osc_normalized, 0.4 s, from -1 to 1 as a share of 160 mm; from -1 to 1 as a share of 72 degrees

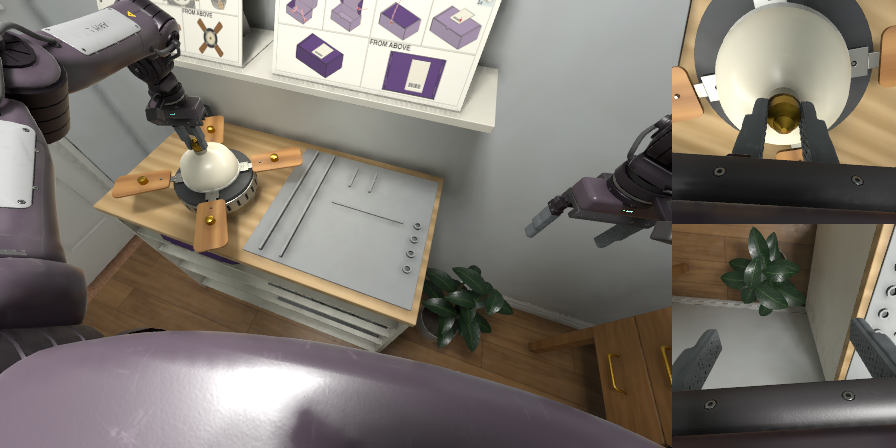R 434 -357 1092, 0 0 -100, 0 100 0, 110. L 601 476 1034, 0 0 -100, -16 99 0, 26. Base. Head 10 57. Camera 125 13 1497, 53 10 -84, 18 -98 0

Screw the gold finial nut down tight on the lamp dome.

[0.000, 0.000, 0.000, 0.000, 0.000, 0.000, -1.00, -0.008, 0.001, -0.006, -0.001, 0.000, -0.626, 0.99, 0.000, 0.000, 0.000, 0.000, 0.000]
